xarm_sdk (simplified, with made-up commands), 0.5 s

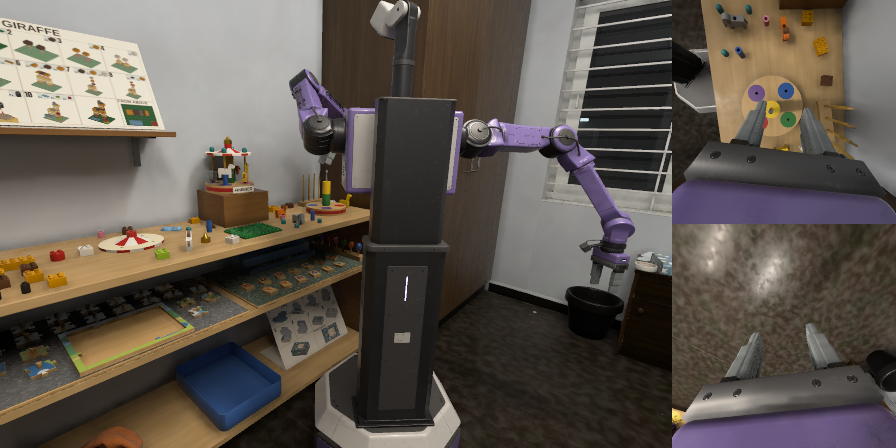R -15 -729 651, 0 0 -100, 100 7 0, 60. L 534 210 1009, -21 36 -91, 87 50 0, 48. Base. Camera -1057 263 1120, 97 -7 -24, -6 -100 3
right.set_servo_cartesian([-15.5, -729.4, 651.4, 179.9, 0.1, 94.2])
right.set_gripper_position(543)
left.set_servo_cartesian([533.6, 210.4, 1008.6, 179.8, -24.7, 120.2])
left.set_gripper_position(437)
base.move(0.0, 0.0, 0.0)

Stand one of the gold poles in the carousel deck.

right.set_servo_cartesian([-15.3, -729.0, 652.0, 179.9, 0.1, 94.2])
left.set_servo_cartesian([634.8, 300.3, 997.4, 180.0, -2.2, 124.6])
left.set_gripper_position(245)
